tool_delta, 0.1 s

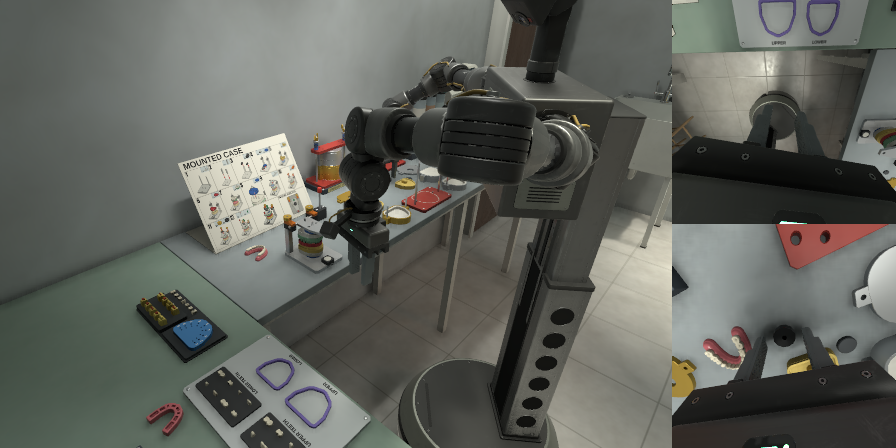R 222 730 1680, 0 100 0, 82 0 57, 50. L 48 505 686, 0 100 0, -52 0 86, 32. Base. Camera 755, 0 50 87, 100 0 0

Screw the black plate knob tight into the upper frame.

R500500511501501500500 L500500500 B500500500
